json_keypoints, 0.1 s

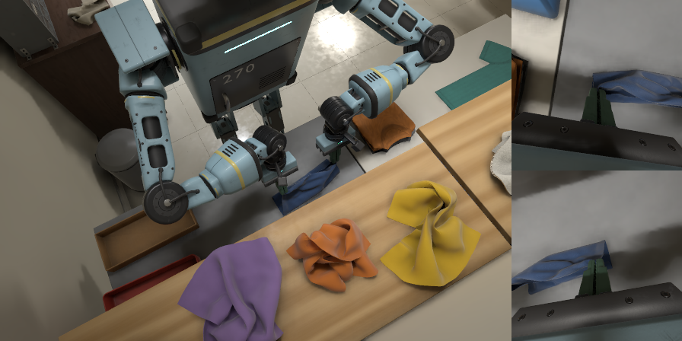R 350 -59 105, 39 0 -92, -1 -100 0, 2. L 333 147 84, 26 0 -97, -1 -100 0, 3. Base. Camera 610 -234 1045, -35 13 -93, 47 88 -6
{"right": {"points": [302.7, -58.9, 215.6, 349.6, -48.4, 105.2, 349.5, -70.0, 105.2]}, "left": {"points": [302.0, 146.9, 199.8, 333.2, 135.3, 83.9, 333.4, 157.8, 83.9]}, "base": [0.0, 0.0, 0.000]}

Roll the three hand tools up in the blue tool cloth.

{"right": {"points": [292.2, -59.1, 209.7, 340.0, -48.4, 99.6, 339.9, -71.5, 99.7]}, "left": {"points": [292.7, 146.1, 194.9, 326.4, 134.1, 79.8, 326.6, 157.7, 79.8]}, "base": [0.1, 0.0, 0.000]}
